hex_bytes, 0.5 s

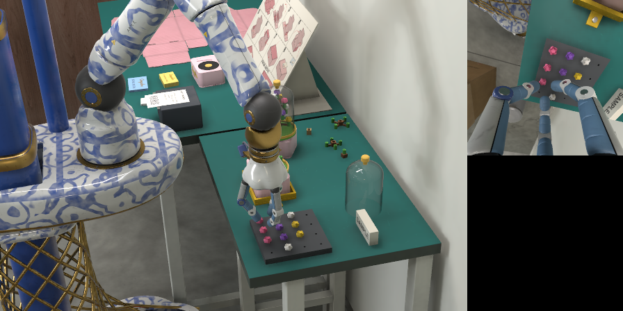R 16 974 1328, 0 100 1, 100 0 -2, 23, tips 0 -19 147, 17 10 147, -17 9 147. Base. Camera 1053, -3 53 85, 100 5 0

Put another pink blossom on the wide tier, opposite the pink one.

79C7ED8B08097F883BD6E800800800800800800800800800800800800
